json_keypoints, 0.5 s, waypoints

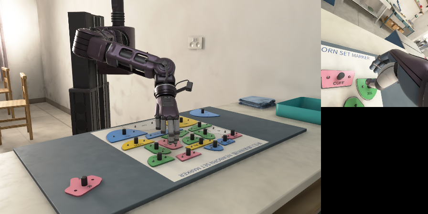R 389 -598 79, 1 0 -100, 24 -97 0, 22, tips 13 22 105, 20 56 105, 6 57 106, -8 34 56, -18 32 50. Base. Camera 474 -1296 333, -16 96 -23, 99 17 0
{"arm": {"points": [388.2, -598.3, 199.3, 383.8, -577.2, 79.3, 394.0, -618.3, 79.2], "thumb": [12.8, 21.7, 104.6], "index": [20.4, 56.3, 105.1], "middle": [5.8, 56.9, 105.8], "ring": [-8.1, 33.8, 55.6], "little": [-17.9, 32.3, 50.1]}, "base": [0.0, 0.0, 0.000]}

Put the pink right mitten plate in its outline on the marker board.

{"arm": {"points": [243.1, -737.8, 197.1, 242.6, -715.6, 77.2, 244.9, -758.0, 76.9], "thumb": [12.8, 21.8, 104.6], "index": [20.4, 56.5, 104.8], "little": [-17.7, 32.3, 50.2]}, "base": [0.2, 0.2, 0.000]}
